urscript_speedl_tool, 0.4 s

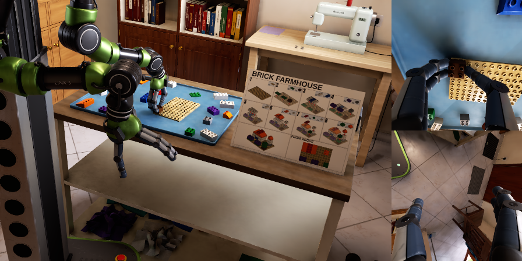R -84 601 887, 51 86 -5, 85 -52 -7, 126, tips 0 -75 146, 12 74 147, -12 74 147. L -107 779 1578, -2 100 -4, 47 4 88, 25, tips 0 21 144, 12 -21 146, -12 -21 146. Base. Camera 817, 3 49 87, 100 -7 0

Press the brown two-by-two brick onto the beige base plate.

speedl(in_tool([-0.001, 0.000, 0.000, 0.00, 0.00, 0.00]), a=5) # right
rq_move(0) # right
set_thumb([0.000, 0.000, 0.000]) # right
set_index([0.000, 0.000, 0.000]) # right
set_middle([0.000, 0.000, 0.000]) # right
speedl(in_tool([-0.014, 0.002, 0.002, 0.00, 0.00, 0.00]), a=5) # left
rq_move(234) # left
set_thumb([0.000, 0.003, 0.001]) # left
set_index([0.000, 0.004, -0.003]) # left
set_middle([0.000, 0.004, -0.003]) # left
set_base([0.000, 0.000, 0.000])
